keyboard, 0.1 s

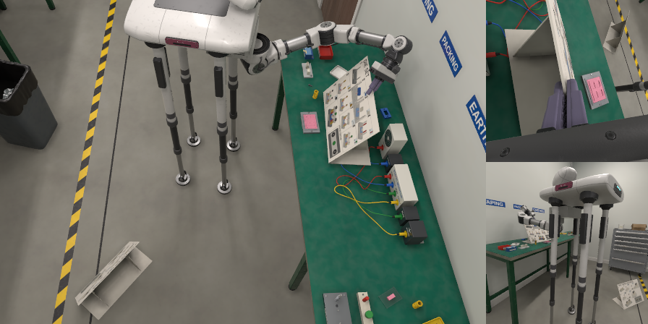R 589 1316 1143, -44 75 -49, -87 -49 4, 3. Base. Camera 2375, 3 86 51, 100 -3 0

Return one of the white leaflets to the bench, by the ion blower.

> f2 x3
